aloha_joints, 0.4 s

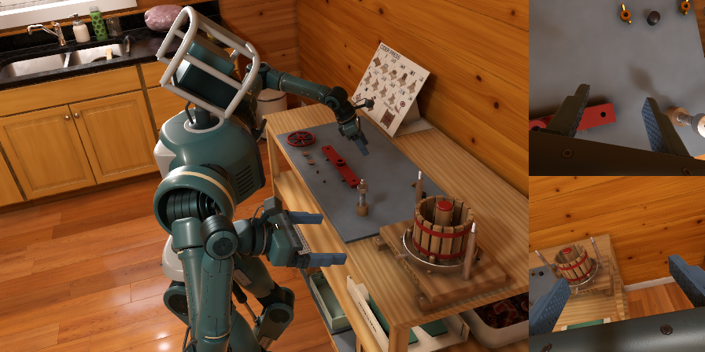R joints 14 44 50 142 -93 95 7, 353 -330 438, 87 39 -31, 41 -91 0, 110. L joints 106 93 -115 118 -108 59 31, 426 433 182, 45 1 -89, 3 -100 0, 60. Torso joints 419. Base. Camera 414 -1013 1047, -20 81 -55, 98 17 -10
[1.854, 1.623, -2.001, 2.052, -1.887, 1.034, 0.547, 0.54, 0.252, 0.773, 0.877, 2.475, -1.626, 1.654, 0.123, 1.00, 0.419, 0.000, 0.000, 0.000]

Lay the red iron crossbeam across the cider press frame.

[1.886, 1.876, -2.110, 2.016, -1.904, 0.964, 0.336, 0.54, 0.253, 0.773, 0.877, 2.476, -1.626, 1.655, 0.124, 1.00, 0.419, 0.000, 0.000, 0.000]
